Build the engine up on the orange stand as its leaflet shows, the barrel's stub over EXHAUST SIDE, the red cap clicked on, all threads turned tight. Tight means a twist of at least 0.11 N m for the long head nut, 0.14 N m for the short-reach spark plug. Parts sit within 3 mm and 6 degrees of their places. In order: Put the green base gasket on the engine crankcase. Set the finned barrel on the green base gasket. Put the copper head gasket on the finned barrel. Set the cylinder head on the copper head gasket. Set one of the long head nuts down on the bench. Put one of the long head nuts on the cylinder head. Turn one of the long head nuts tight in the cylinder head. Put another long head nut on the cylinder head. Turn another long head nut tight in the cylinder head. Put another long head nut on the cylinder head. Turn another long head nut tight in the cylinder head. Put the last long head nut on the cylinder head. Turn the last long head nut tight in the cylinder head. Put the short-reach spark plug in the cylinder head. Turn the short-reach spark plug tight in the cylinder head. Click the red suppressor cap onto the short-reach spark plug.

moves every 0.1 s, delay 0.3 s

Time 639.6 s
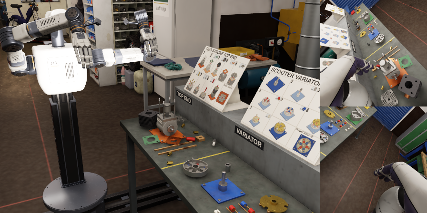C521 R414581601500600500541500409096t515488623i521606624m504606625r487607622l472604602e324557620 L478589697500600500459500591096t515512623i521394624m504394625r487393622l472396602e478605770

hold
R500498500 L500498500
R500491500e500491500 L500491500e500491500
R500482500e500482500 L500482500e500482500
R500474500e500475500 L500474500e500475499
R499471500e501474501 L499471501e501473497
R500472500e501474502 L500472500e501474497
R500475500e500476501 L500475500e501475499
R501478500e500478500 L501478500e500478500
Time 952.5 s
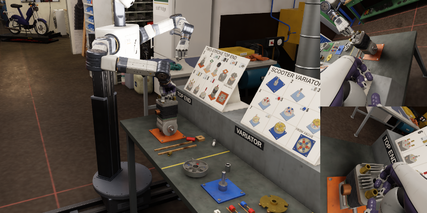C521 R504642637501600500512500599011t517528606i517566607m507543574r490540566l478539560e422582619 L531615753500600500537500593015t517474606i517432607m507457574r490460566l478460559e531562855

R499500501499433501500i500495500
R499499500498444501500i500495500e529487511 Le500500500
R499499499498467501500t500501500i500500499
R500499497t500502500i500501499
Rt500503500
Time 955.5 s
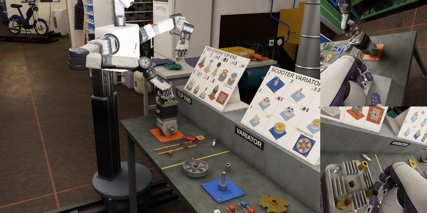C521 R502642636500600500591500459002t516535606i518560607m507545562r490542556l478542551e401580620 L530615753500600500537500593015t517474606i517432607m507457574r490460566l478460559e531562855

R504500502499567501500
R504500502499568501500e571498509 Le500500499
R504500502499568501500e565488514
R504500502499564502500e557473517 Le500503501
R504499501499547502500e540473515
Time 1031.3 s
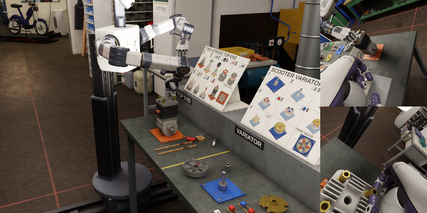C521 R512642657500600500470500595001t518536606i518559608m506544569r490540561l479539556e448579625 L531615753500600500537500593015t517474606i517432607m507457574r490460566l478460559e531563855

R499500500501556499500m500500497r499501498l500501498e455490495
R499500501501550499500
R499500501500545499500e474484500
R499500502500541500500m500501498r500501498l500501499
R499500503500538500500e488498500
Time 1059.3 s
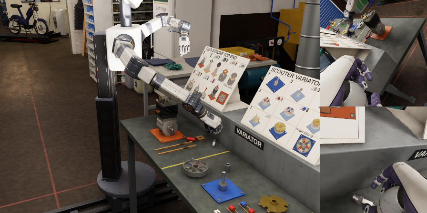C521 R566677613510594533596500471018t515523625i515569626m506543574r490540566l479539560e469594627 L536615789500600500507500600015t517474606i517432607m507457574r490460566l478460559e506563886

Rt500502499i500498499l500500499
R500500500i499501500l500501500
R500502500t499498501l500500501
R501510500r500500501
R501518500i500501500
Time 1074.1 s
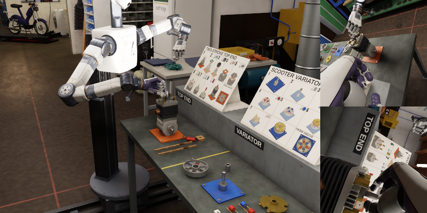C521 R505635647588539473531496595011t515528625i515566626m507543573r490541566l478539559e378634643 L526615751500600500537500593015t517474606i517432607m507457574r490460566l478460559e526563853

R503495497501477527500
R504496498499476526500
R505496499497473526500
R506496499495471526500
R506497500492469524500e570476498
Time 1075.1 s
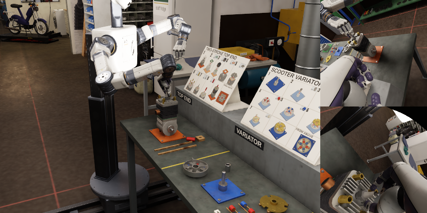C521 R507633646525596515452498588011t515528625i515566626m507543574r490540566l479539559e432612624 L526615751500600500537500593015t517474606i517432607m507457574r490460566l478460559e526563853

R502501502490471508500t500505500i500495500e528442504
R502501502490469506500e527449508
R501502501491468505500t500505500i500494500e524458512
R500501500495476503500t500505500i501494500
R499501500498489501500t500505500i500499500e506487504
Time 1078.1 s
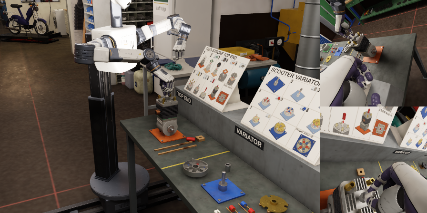C521 R507634646499600500592501461000t512537624i518556625m507545563r490543556l478542551e409573617 L526615751500600500537500593015t517474606i517432607m507457574r490460566l478460559e526563853

R503500503499567500500
R503500503499568501500e562488522
R504500502500567501500e556474529
R504499501499563501500e547466531
R504499500499547501500e531474524
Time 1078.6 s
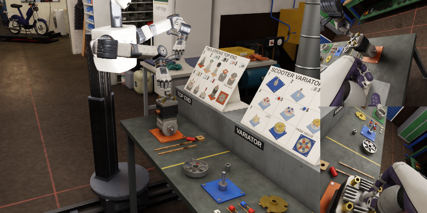C521 R506634646500600501512501401000t515536624i516557626m507545563r490543556l478542551e436569621 L526615751500600500537500593015t517474606i517432607m507457574r490460566l478460559e526563853

R504499500499530500500e518489514
R504499499500520500500e510498507
R503500498500517500500e508498506
R503500498500517500500t505516493e508495507
R503499498499517500500e507493507
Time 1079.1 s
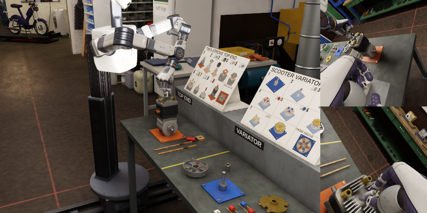C521 R506634647500600500437500422000t518538624i516559626m507545563r490543556l478542551e454559632 L526615751500600500537500593015t517474606i517432607m507457574r490460566l478460559e526563853

R503500500500517500500e510483514
R503500498500506499500t503510497i502489497e509465523
R503499497500477499500t500501500i500498500e500463518
R502499498500450499500t500498501i500501500e484483497
R502500498500435500500t501496500i500503499e469506476
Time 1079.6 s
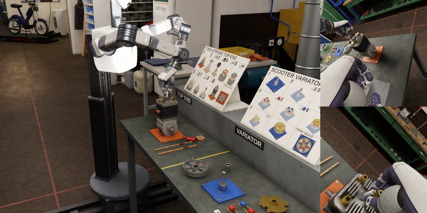C521 R506634647499600500418500443000t518538624i516559626m507545563r490543556l478542551e458556635 L526615751500600500537500593015t517474606i517432607m507457574r490460566l478460559e526563853

R501501498500432500500t500492500i500506499m500500502r500499501l500499501e459519466
R501501499500432500500t498492500r500499502e451527463
R500500501500432499500m500499507r500498506l501498505e442528465
R499499502500432499500t498498500i499500500m500499504r500499504l501499503e433530468
R499499501500434499500i500499500m500498505l501498506
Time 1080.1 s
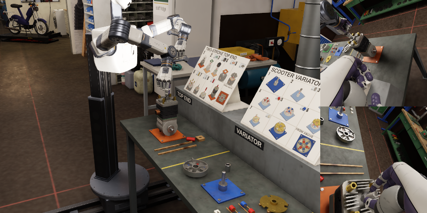C521 R507634646499600500490500401008t518532624i515564626m507545564r490542556l478542551e449550632 L526615751500600500537500593015t517474606i517432607m507457574r490460566l478460559e526563853

R499500500500439499500t499500500m500499504r500498503l500499504
R500501499500442499500r500498503l500499504
R500500500500448499500r500499503e457513495
R500500500500454499500m499501502r500500502
R500499501501458500500
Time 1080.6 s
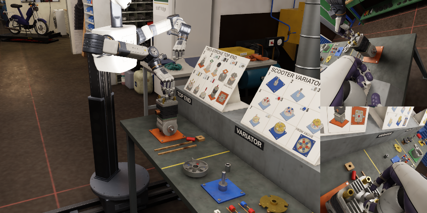C521 R507634647499600500583501444011t516528625i515566626m507542571r490540562l478539558e420563619 L526615751500600500537500593015t517474606i517432607m507457574r490460566l478460559e526563853

R500500500501460500500r500501501
R501500499501461499500m500501501r500501501e495514498
R501500499501461499500e501520497
R500501499500459500500r500500501e510525497
R500500499500454500500e519527497
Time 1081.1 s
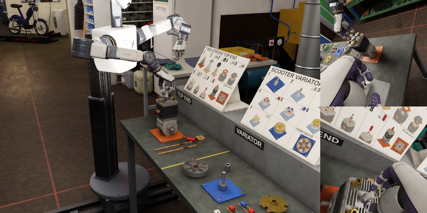C521 R507634647499600499599501515011t515528625i515566626m506543573r490540565l478539559e407567618 L526615751500600500537500593015t517474606i517432607m507457574r490460566l478460559e526563853

R500500500500450500500e527529498 Le500499500
R501500501501445500500
R501501500500439500500
R501500500500434500500
R501500501500432500500t500502500i500497500e561501512
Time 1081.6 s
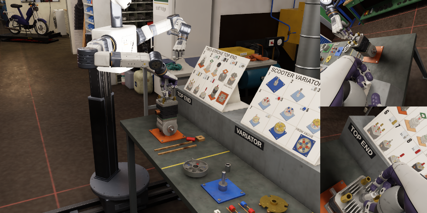C521 R507634647500600499563501578012t515528625i515566626m506544574r490540566l478539559e412579616 L526615751500600500537500593015t517474606i517432607m507457574r490460566l478460559e526563853

R500500501500432501500t499505500i500494500e560494517 Le500498499
R500500500499433501500i500493500
R500500500498433500500t500505500i501493500e550485521
R501499500498432500500t500505500i501493500e544468523
R501498499498448501500t500505500i501493500e529464519
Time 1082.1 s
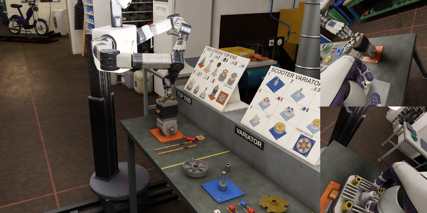C521 R507634647501600501460499592007t515531625i515562626m506544574r490540566l478539559e438582620 L526615751500600500537500593015t517474606i517432607m507457574r490460566l478460559e526562853

R500498498498472501500t500505500i500498499
Rt500506500
R500500497499499500500t501505498i502489497
Rt501511496i503482495m500500497r500500497l501501498
R499500498499505500500t502516493i504475491
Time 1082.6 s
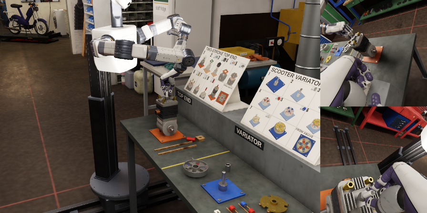C521 R507634648500600501406500535000t515536625i516558627m506544574r490540566l478539559e455572629 L526615752500600500537500593015t517474606i517432607m507457574r490460566l478460559e526563853

R500500498499527500500m500500497r500500497l501501497e490501494
R500501497499550500500t503517493m500500497r500500497
R500500496499565500500m500500497r500500497l500500498e462503481
R500500496500568500500t505517494m500500497r500500497l500500498e452502479
R500500497500569500500t508516494m500500497r500500497l500500498e446499480
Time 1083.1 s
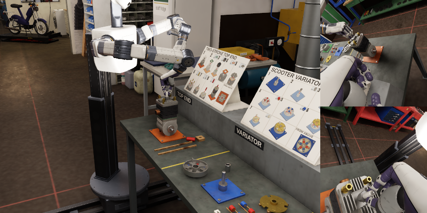C521 R507634648500600500415500553000t514538624i519556627m506544571r490540563l479540557e454572628 L526615752500600500537500593015t517474606i517432607m507457574r490460566l478460559e526563853

R499500498500568499500
R499500498500569499500t511516494m500500497r500501497l500501498e437496486
R498499498500567499500t507516494m500500497l500501498
R498499499500561500500
R497499500500554499500
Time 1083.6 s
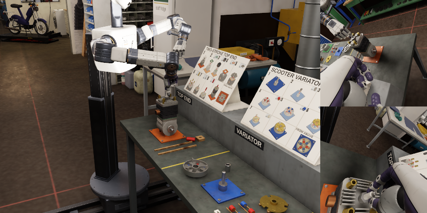C521 R508634647500600499510501600000t509539623i520554626m506544566r490540559l479540554e432573619 L526615751500600500537500593015t517474606i517432607m507457574r490460566l478460559e526563853

R498499500500549499500t508512496m500501499r499501499l500501499e467493500
R498499499500544499500
R498499500500541499500
R498499500500539499500r500502499e489502500
R498499501500540499500e496511499
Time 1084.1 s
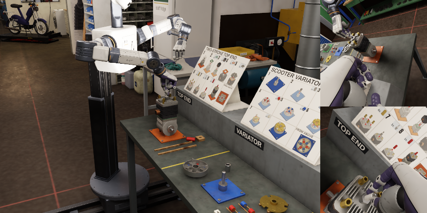C521 R507634647499600499586501551000t507544621i520552626m506545563r490541557l478542552e410571617 L526615751500600500537500593015t517474606i517432607m507457574r490460566l478460559e526563853

R498499501500542499500e503516498
R498499502500544500500
R498499502499548500500
R498499503499554500500
R499499503499559500500e553490505
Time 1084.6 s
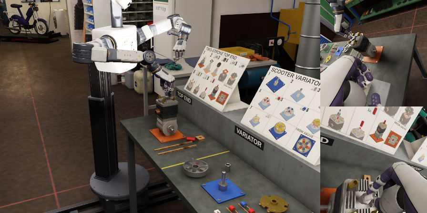C521 R507634646500600500599500487000t505543621i520552626m506545563r490543556l478542551e407573617 L526615751500600500537500593015t517474606i517432607m507457574r490460566l478460559e526563853

R499499504500563500500
R500498504499566500500e569489516
R500499505499568501500e567490520
R501499505499567501500e562479526
R501499505500568501500e554470530
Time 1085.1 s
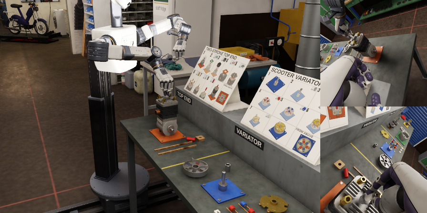C521 R507634646500600501548501412000t505544621i520552626m506545563r490543556l478542551e425571618 L526615751500600500537500593015t517474606i517432607m507457574r490460566l478460559e526562853

R502498505499560501500e543470529
R503498504499542501500e528479522
R504498504500527500500e516487514
R504498503500520500500e510494508
R504498503500518500500e508499505
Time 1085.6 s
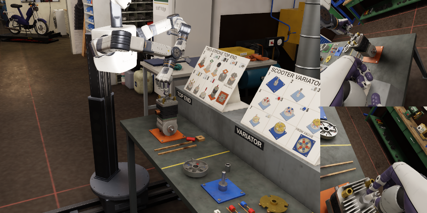C521 R506634646500600500448500415000t504544621i520553626m506545563r490543556l478542551e451561629 L526615751500600500537500593015t517474606i517432607m507457574r490460566l478460559e526563853

R504498503500518500500e508500505
R504499504501518500500e508488510
R504499503501513499500t511509498e512464524
R505498502500487499500t510503499i499487494m500499502r500499502l500499501e505458523
R504498502500457499500t508493502i497500498m500500506r500498506l501499503e490474506
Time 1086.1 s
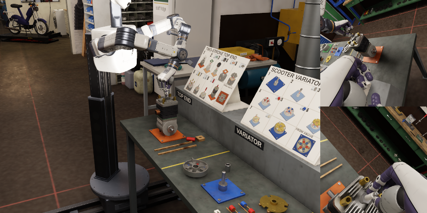C521 R506634646499600500423499437000t504544621i520553626m506545563r490543556l478542551e456559633 L526615751500600500537500593015t517474606i517432607m507457574r490460566l478460559e526563853

R504499502501438500500t506486503i496510499m500499510r500499506l501498507e473500482
R504499501501433499500t507485503i497511499m500499509r500498508l501498506e461515469
R503499500501432499500t509486503i498508499m500500502r500499505e452523464
R500499500500432499500t505494501m500500502r500499503l500499502e444524465
R499499501500432499500t503499500i499501500r500500501l500500502e437530467
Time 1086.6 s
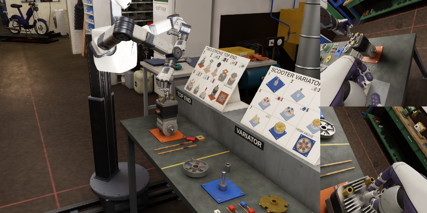C521 R507634647499600500462500408002t509536623i517561626m506544571r490541561l479540556e455548637 L526615751500600500537500593015t517474606i517432607m507457574r490460566l478460559e526563853

R499499501500433499500t500501500i499499500r500500501
R499500500500437499500i500498500
R500500499500441498500
R500500500500446498500
R500499500501452499500e465511497
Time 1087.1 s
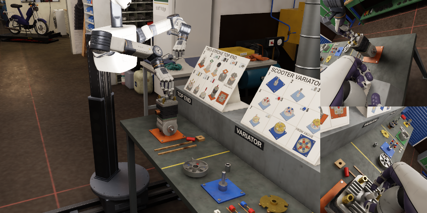C521 R507634647498600500566501425012t515528624i515567625m506544574r490540566l479539560e428560621 L526615751500600500537500593015t517474606i517432607m507457574r490460566l478460559e526563853

R500499500501457499500
R500499500501459499500
R501500500501460499500
R501500500501460499500e501515498
R501500500500460499500e507523497
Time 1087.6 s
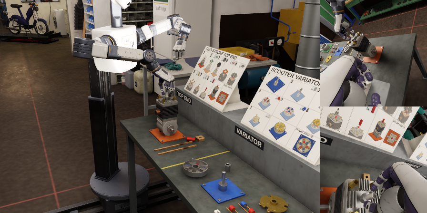C521 R507634647499600499600501498012t515528625i515565625m506544574r490540566l479539560e408567618 L526615751500600500537500593015t517474606i517432607m507457574r490460566l478460559e526563853

R500500500500456500500e512530496
R500500499500452500500e522531497
R500501500501447500500
R500501500501440500500
R501499501500435500500
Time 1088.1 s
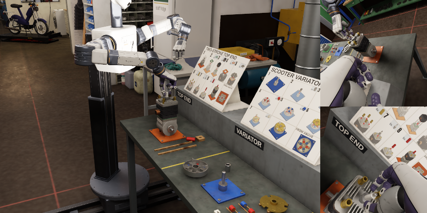C521 R507633647500600499579501562012t515528625i515565625m506544574r490540566l479539560e409575617 L526615751500600500537500593015t517474606i517432607m507457574r490460566l478460559e526563853

R501499501500433500500
R501500501500432500500t500505500i500496500e561495516 Le500500500
R501500500499432500500
R501499499498432500500t500505500i500496500e553486521
R501499500498432500500t500505500i500496500e545476522
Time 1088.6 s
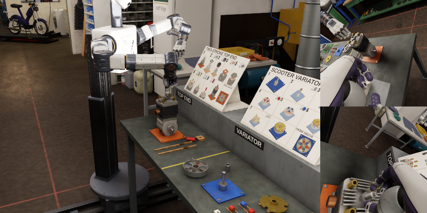C521 R507634647501600501488499599012t515528625i515565625m506544574r490540566l479539560e430583618 L526615751500600500537500593015t517474606i517432607m507457574r490460566l478460559e526563853

R500499499498442501500t500505500i500496500e535463521
R500498499498465501500t500505500i501496500
R499499498498487501500t500505500i500499500
Rt500504499i501496499l500500499
Rt500508497i501492497m500500497r500500497l500500497
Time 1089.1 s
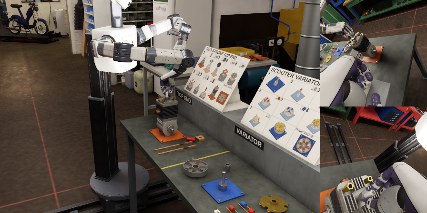C521 R507634647500600501408500539001t515536625i516560626m506544574r490540566l479539560e453575628 L526615751500600500537500593015t517474606i517432607m507457574r490460566l478460559e526563853

R500500498500502500500t501509497i501490497l501500497
R500500499500520500500t503510496i502488496m500500497r500500497
R500500499499544499500t503512496i502487496m500500497r500500497l501501497e479502488
R499500498499561499500t503513495i503486495m500500497r500500497
R499499498500567500500t503515494i503485494m500500497r500500497e457501480
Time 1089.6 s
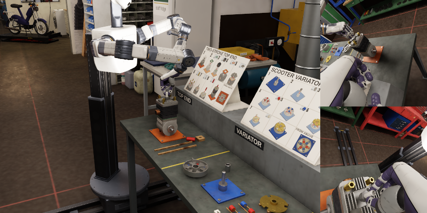C521 R507634647500600501407499537000t514537624i516559625m506544572r490540564l479539557e455572629 L526615751500600500537500593015t517474606i517432607m507457574r490460566l478460559e526563853

R499499499501568500500t504516494i503484494m500500497r500500497l500500498
R499499499500568500500m500500497l500500498e443498482
R499499499500568499500t507516494i501485494m500500497r500501497l500500498
R498499500500568499500e437497489
R498499501501563499500t508516494i501486494m500500497l500501498
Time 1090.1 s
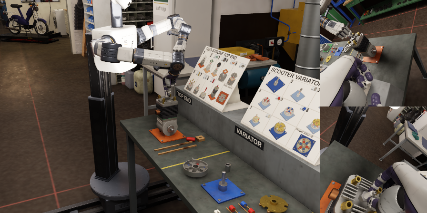C521 R507634647500600500481500598000t512538624i518557625m506544567r490540559l479540554e439573622 L526615751500600500537500593015t517474606i517432607m507457574r490460566l478460559e526563853

R499498501501555499500e456491498
R499499502500549499500t509516494m500501498r499501499
R499498502500544499500e475486502
R499498503500541499500
R499499503500539499500t509517494i502487495r500502499l500501500e490497501
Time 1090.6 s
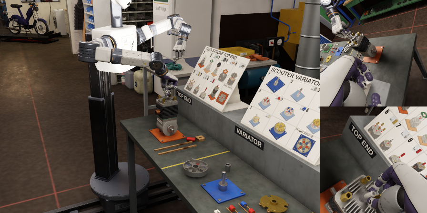C521 R507634646499600500574501567000t512538624i516557625m507544563r490541557l478541551e414572617 L526615751500600500537500593015t517474606i517432607m507457574r490460566l478460559e526563853

R499499504500540499500e494509499
R500499504500542499500e502515498
R500498504500543499500t510517494e510515498
R501498504500546500500
R501498504500551500500
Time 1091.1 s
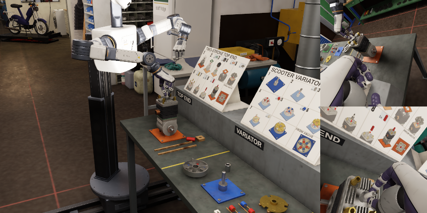C521 R507634646499600500600501505000t512537624i516557625m507545563r490543556l478542551e406569617 L526615751500600500537500593015t517474606i517432607m507457574r490460566l478460559e526563853

R502498504499557500500
R503498504499562499500t511517494e562488509
R503498504499565500500e568488514
R504498503499566500500e566491518
R504499503499567501500e563484524
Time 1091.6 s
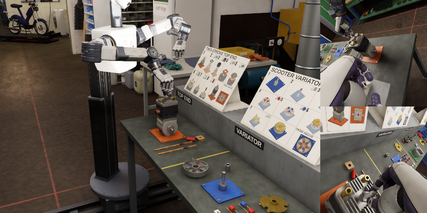C521 R506634646499600501570501429000t512537624i516557625m507545563r490543556l478542551e418572617 L526615751500600500537500593015t517474606i517432607m507457574r490460566l478460559e526563853

R504499502499568500500e556472529
R505498502498564500500e546471529
R505498501498547500500e530482521
R505498500499530500500e518489514
R504498498500521500500e511490510
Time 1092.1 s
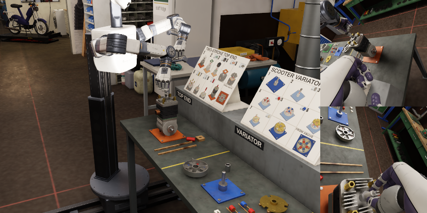C521 R506634647500600501468501405000t513538624i516558625m507545563r490543556l478542551e446564626 L526615751500600500537500593015t517474606i517432607m507457574r490460566l478460559e526563853

R503498498500519500500e508492508
R504498498500518499500
R503499498500518499500e505496505
R503499499500517500500e511476517
R503498498499501500500t504508497i501492497e510460525
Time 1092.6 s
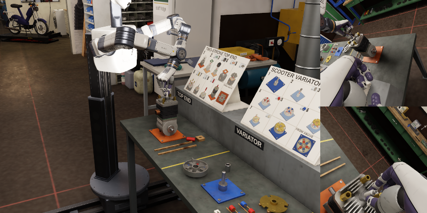C521 R506634648499600501428500430000t516538624i516559625m507545563r490543556l478542551e456558633 L526615751500600500537500593015t517474606i517432607m507457574r490460566l478460559e526563853

R503498497499471499500t499500500i500501500e498463516
R502499497500446499500t499498500i500502500e479487492
R502499497500434499500t500495500i500503500e466507474
R501500497500432499500t500491500i500504499m500500502r500499502l500499501e456520465
R500500499500433499500i500505499m500497504r500496504l501498505e449526464
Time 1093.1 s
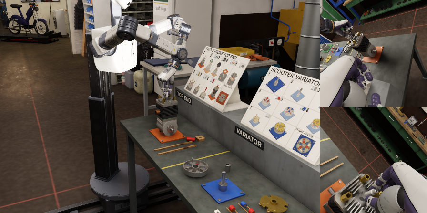C521 R507634648499600500434500425000t516538624i515562626m507545563r490543556l478542551e459548640 L526615752500600500537500593015t517474606i517432607m507457574r490460566l478460559e526563853

R500500501500433499500t499495500i499502500m500500505r500499505l500499503
R500499502500433499500m500498505r500499503l501498506e434530470
R500499501500435499500i500499500m500500507r500501504
R499500499500439499500
R499500499500443499500i500499500m500501504r500501503l500500502
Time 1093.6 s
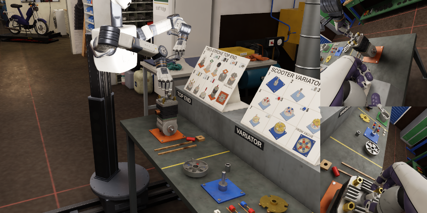C521 R507634647499600501539501408011t516529624i515567625m507544567r490541560l478540554e438556625 L526615751500600500537500593015t517474606i517432607m507457574r490460566l478460559e526563853

R499500500500450499500r500500502e460512496
R500500501501455499500m500500501l500500501
R501500501501458500500r500499501
R501500500501460500500r500499501
R501500499501461499500e497514498
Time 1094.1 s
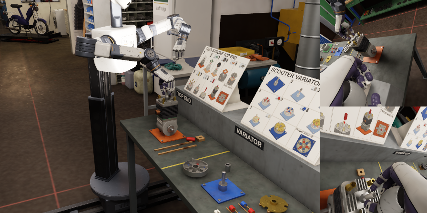C521 R507634647499600499597501477011t515529624i515566625m507543573r490541564l478539559e411566618 L526615751500600500537500593015t517474606i517432607m507457574r490460566l478460559e526563853

R500500499501460499500e502522497
R500500499500458499500r500500501e510525497
R500500500500454500500e519528497
R501500500500450500500e528527498
R500501500501444500500
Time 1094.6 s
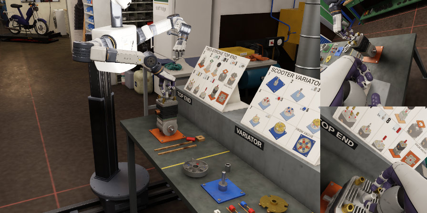C521 R507634647500600500590501543011t515529624i515565625m507543574r490540566l478539559e407571617 L526615751500600500537500593015t517474606i517432607m507457574r490460566l478460559e526563853

R501500500500438500500
R501500501500433500500
R501500501500432500500t500502501i501496500e562498514 Le500501500
R501500501500432501500t500503501i501495500
R501499500499432500500t500504500i501494500e555490520
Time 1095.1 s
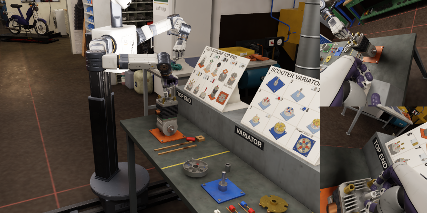C521 R507634647500600500522500598011t515529624i515565625m507543574r490540566l478539559e422582617 L526615751500600500537500593015t517474606i517432607m507457574r490460566l478460559e526562853

R501499500498432500500t500506500i500495500e548483521
R500499500498434500500t499506500i500495500e540466522
R500499499498453501500i500494500e526468517
R500499498498477501500t500505500i500499500
Rt501506498i501494498r500500499
